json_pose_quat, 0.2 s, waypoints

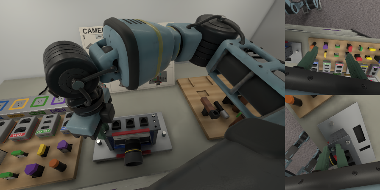R 395 -9 145, 0 0 -100, 83 -56 0, 18. L 367 272 270, 0 0 -100, 42 91 0, 70. Base. Head -27 47. Camera 201 -36 465, 61 -31 -73, -45 -89 0
{"right": {"position": [0.395, -0.009, 0.145], "rotation": [0.001, 0.884, 0.467, -0.002], "gripper": 0.018}, "left": {"position": [0.367, 0.272, 0.270], "rotation": [0.001, -0.217, -0.976, -0.001], "gripper": 0.070}, "base": [0.000, 0.000, 0.000], "head": [-0.465, 0.812]}

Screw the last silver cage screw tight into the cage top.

{"right": {"position": [0.395, -0.009, 0.152], "rotation": [0.001, 0.884, 0.468, -0.002]}}
